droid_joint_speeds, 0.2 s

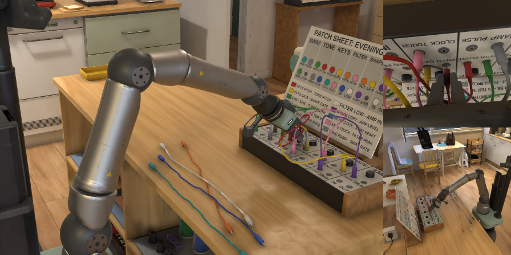R joints -8 15 -3 98 -8 22 12, 676 38 93, 71 -1 -71, 2 100 0, 10. Torso joints 271. Base. Camera -234 -982 677, 45 80 -39, 87 -49 0

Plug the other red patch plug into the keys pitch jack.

[0.00, 0.00, 0.00, 0.01, 0.00, 0.00, 0.00, 1.00, 0.000, 0.000, 0.000, 0.00]
